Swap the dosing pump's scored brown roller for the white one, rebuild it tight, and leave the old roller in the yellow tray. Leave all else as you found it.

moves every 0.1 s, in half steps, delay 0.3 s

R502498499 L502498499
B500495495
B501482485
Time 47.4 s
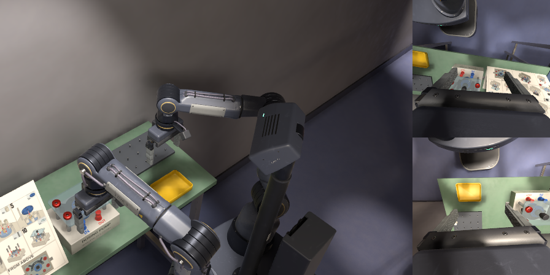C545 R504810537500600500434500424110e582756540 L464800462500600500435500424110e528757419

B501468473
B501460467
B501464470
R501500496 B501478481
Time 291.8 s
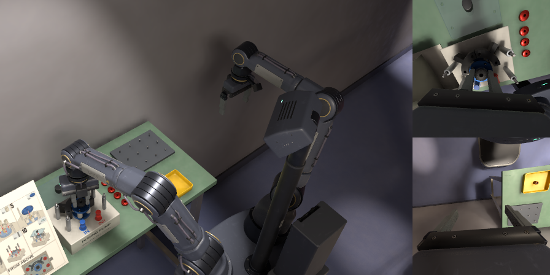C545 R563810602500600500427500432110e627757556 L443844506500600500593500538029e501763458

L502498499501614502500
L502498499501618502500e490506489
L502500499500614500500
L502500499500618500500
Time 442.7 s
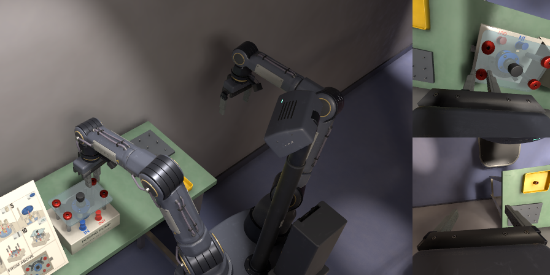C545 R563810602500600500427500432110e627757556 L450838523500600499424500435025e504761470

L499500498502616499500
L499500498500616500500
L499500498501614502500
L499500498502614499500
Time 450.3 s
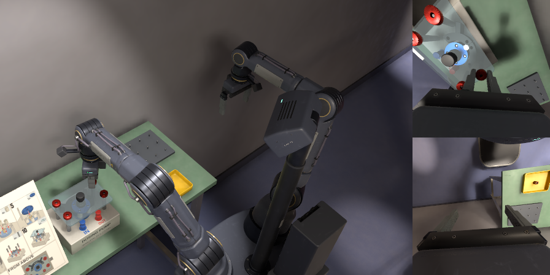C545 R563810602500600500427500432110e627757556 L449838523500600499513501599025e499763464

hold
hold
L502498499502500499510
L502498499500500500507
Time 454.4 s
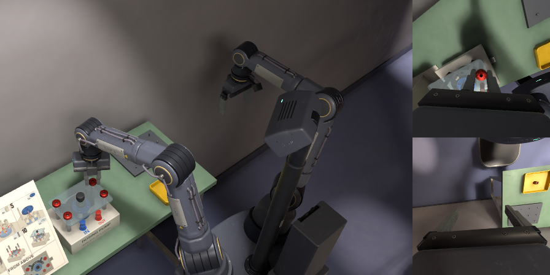C545 R563810602500600500427500432110e627757556 L450838523500600499600500507025e512759480

L499500498501616502500
L499500498500616500500
L499500498500618500500
L497500499503618501500
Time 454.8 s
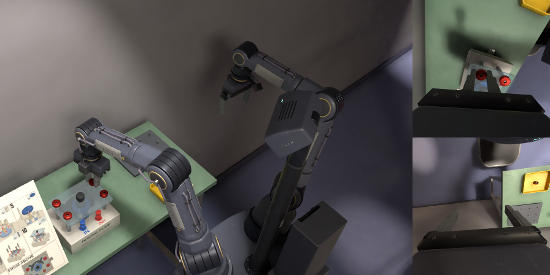C545 R563810602500600500427500432110e626757556 L450838523500600500571499430025e509760475

L497500499502618499500
L497500499503616501500
L497498499503618501500
L498498501503616501500
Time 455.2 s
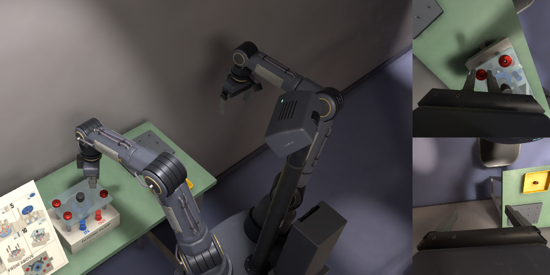C545 R563810602500600500427500432110e626757556 L450838523501600499491499400025e506760472

L498498501503618501500
L498498501503618501500
L498498501503616501500
L498498501502616499500
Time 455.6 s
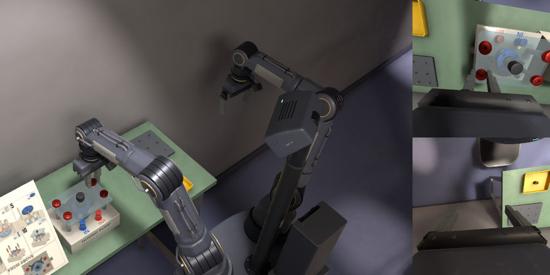C545 R563810602500600500427500432110e626757556 L450838523500600499417500444025e504761470

L500498500502618499500
L501498502502616499500
L501498502502618499500
L501498502502616499500
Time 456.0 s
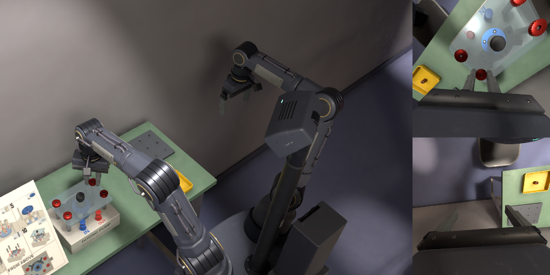C545 R563810602500600500427500432110e626757556 L449838523500600499404500527025e502762468

L500498500502616499500
L502498499502616499500
L502498499502618499500
L502498499502608499500
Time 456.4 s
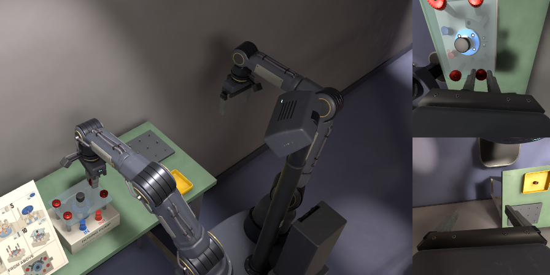C545 R563810602500600500427500432110e626757556 L449838523500600499459501591025e500763466

L502498499502568499500
hold
hold
hold
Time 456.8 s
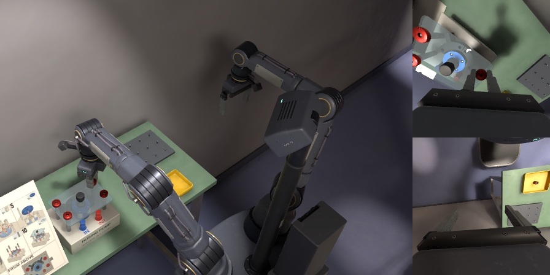C545 R563810602500600500427500432110e627757556 L449838523500600499531501595025e498764464

L502498499502500499510
L502498499502500499508
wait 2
L501500497500474500500
L501500497500428500500
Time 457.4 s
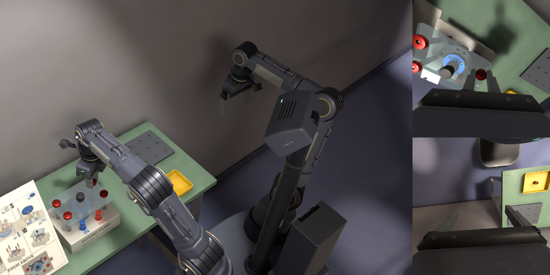C545 R563810602500600500427500432110e627757556 L449838523500600500532500595034e499764464

L502498499500396500500
L503498501500384500500e513494514
L502498499500384500500
L502498499500384500500
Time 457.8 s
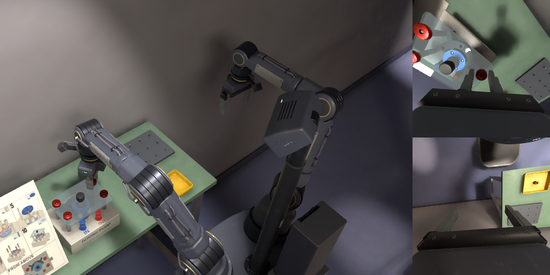C545 R563810602500600500427500432110e627757556 L449838523500600500497500600033e499763465

L501500497498384501500
L502500499500386500500
L502498499500384500500
L501498497500386500500
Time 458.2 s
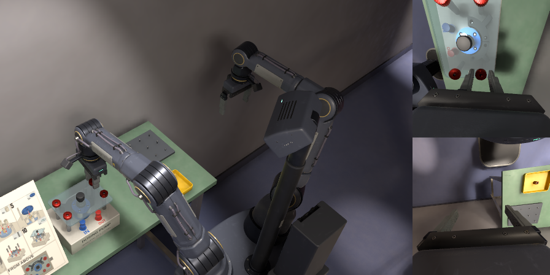C545 R563810602500600500427500432110e627757556 L449838523500600500421500561033e502762467

L501500497500386500500
L502498499499382498500
L502498499499384498500
L502498499500384500500
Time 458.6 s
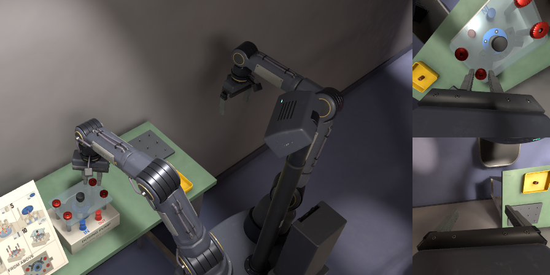C545 R563810602500600500427500432110e627757556 L449838523500600500402500478033e504761469

L501498497500386500500
L501498497500382500500
L500500500500382500500
L502500499500386500500
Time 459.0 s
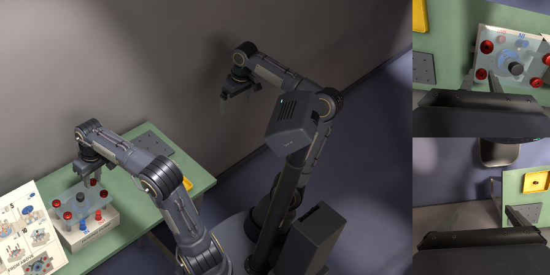C545 R563810602500600500427500432110e627757556 L449838523500600500454500411033e505761471

L502498499500386500500
L501498497500384500500e513496521
L501498497500384500500
L502498499500382500500
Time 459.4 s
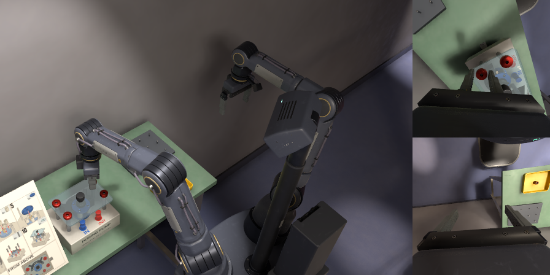C545 R563810602500600500427500432110e627757556 L449838523500600500539500408033e508760474

L502500499500386500500
L502500499500384500500
L501498497500410500468
L501498497500458500500
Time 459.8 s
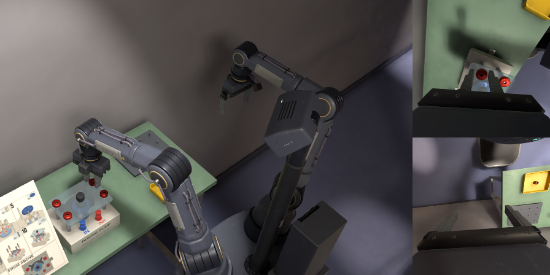C545 R563810602500600500427500432110e627757556 L449838523500600500596500472033e511759478

hold
hold
hold
L499500498500500500500
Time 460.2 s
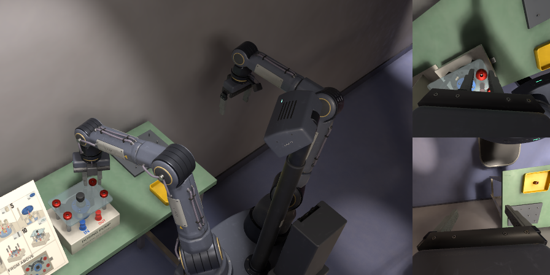C545 R563810602500600500427500432110e627757556 L449838523500600500597500523033e512759480

L499500498500526500500
L499500498500572500500
L499500498500606500500
L499500498500618500500
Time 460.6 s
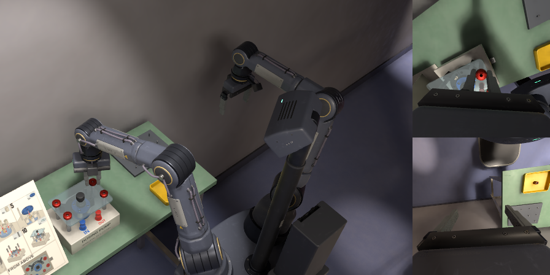C545 R563810602500600500427500432110e627757556 L450838523500600500598500521025e512759480

L499500498501618502500
L499500498502618499500
L499500498502618499500
L499500498501614502500
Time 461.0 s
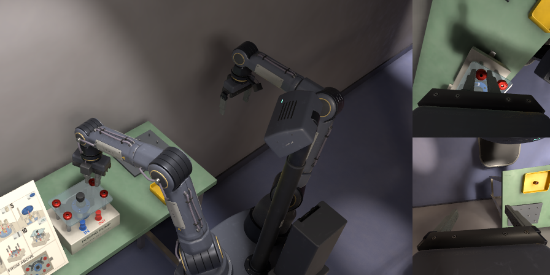C545 R563810602500600500427500432110e626757556 L450838523500600499585500447025e509760476

L499500498501618502500
L499500498503616501500
L500500500503618501500
L500500500503616501500
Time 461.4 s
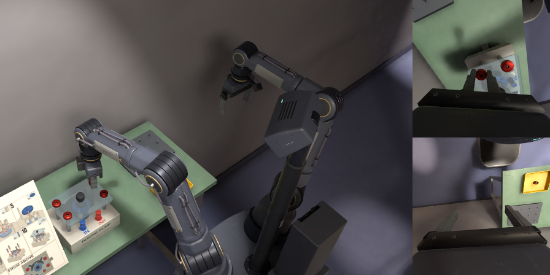C545 R563810602500600500427500432110e626757556 L450838523500600499513499401025e506760473

L500500500502616499500
L500500500502618499500
L500498500503616501500
L500498500503616501500
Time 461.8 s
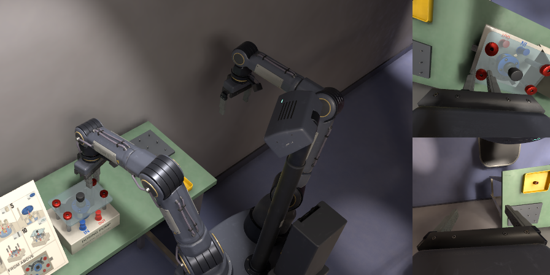C545 R563810602500600500427500432110e626757556 L450838523500600499432500427025e504761470

L500498500502616499500
L500498500502616499500
L500498500502616499500
L500498500500618500500
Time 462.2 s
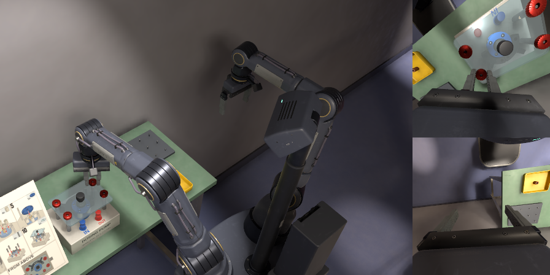C545 R563810602500600500427500432110e626757556 L450838523500600499400500506025e502762468

L500498500501616502500
L500498500502614499500
L500498500502618499500
L500498500503618501500
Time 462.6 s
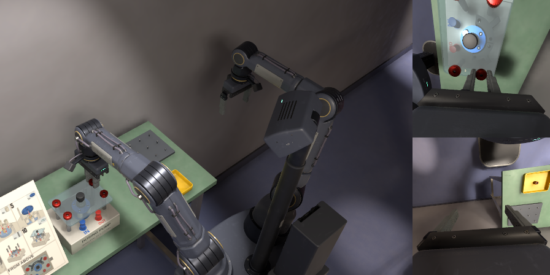C545 R563810602500600500427500432110e626757556 L449838523500600499441501580025e500763466

L500498500503588501500
L500498500501542502500
hold
hold
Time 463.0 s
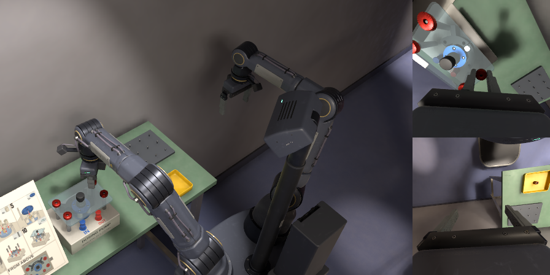C545 R563810602500600500427500432110e627757556 L449838523501600499522501598025e498764464

L500498500503500501510
L500498500503498501508
hold
L502498499500500500500
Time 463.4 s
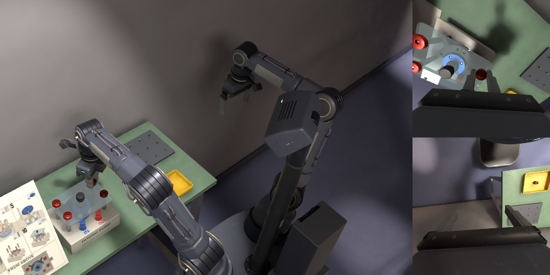C545 R563810602500600500427500432110e627757556 L449838523500600499533500594025e498764464

L503498497500492500500
L502500499500450500500
L502500499500406500500
L502498499500388500500
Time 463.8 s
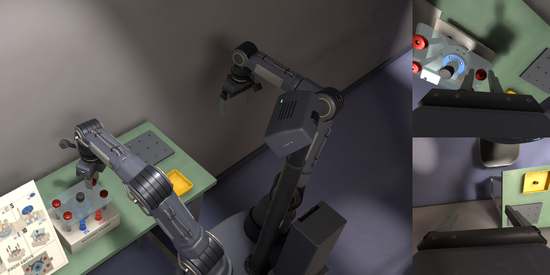C545 R563810602500600500427500432110e627757556 L449838523500600500530500595033e499764464

L501498497500384500500e513494513
L501498497500384500500
L502498499500386500500
L502498499500384500500
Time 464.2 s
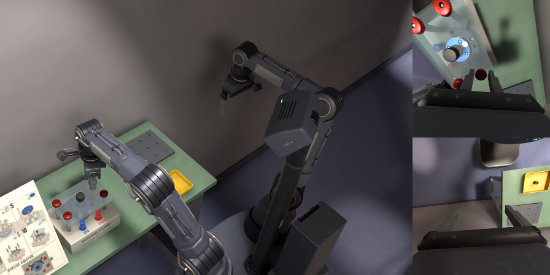C545 R563810602500600500427500432110e627757556 L449838523500600500454500589033e500763466

L502500499500384500500
L502500499500386500500
L502500499499384498500
L501498497499384498500
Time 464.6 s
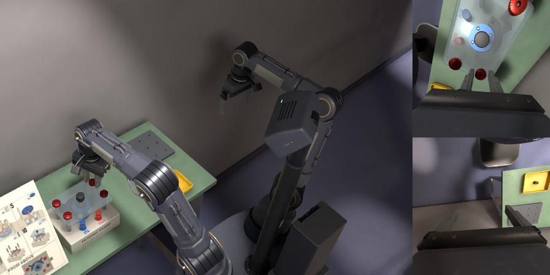C545 R563810602500600500427500432110e627757556 L449838523500600500403500522033e502762468

L501498497500384500500
L502498499500382500500
L502498499500384500500
L502498499500382500500
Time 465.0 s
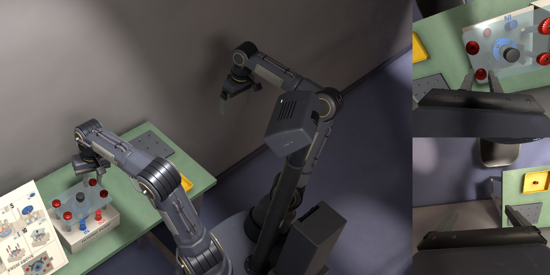C545 R563810602500600500427500432110e627757556 L449838523500600500421500439033e504761470

L502498499500384500500
L501500497499386498500
L501500497500384500500
L502498499500384500500e515496520
